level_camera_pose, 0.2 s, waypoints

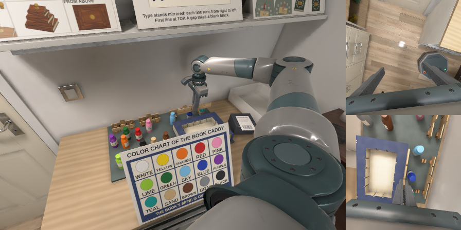R 126 562 683, 0 100 1, -34 -1 94, 3. L -655 366 -200, 0 100 0, 71 0 71, 128. Base. Head -45 42. Camera 698, 0 67 74, 100 0 0
R532641421500600501466499594003 L336591200500600500571500571128 B500500500 E500500

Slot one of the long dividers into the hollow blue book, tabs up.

R538644404499600500466500594000
